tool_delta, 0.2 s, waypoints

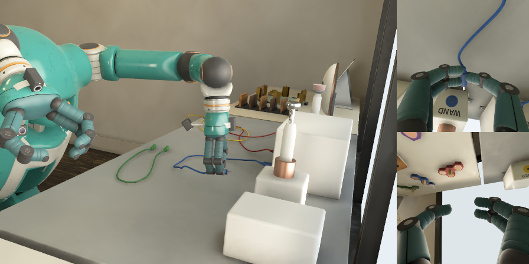R -174 187 527, 63 57 -53, 64 -1 77, 37, tips 0 -28 129, 12 27 130, -12 27 130. L 73 324 873, 11 99 -11, 29 7 95, 3, tips 0 13 130, 12 -7 131, -12 -8 131. Base. Camera 1189, 2 25 97, 100 -8 0

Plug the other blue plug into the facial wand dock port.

R500500500500500500499t500500500i500500500m500500500 L476482515502500510497t500475479i500521484m500523483 B500500500
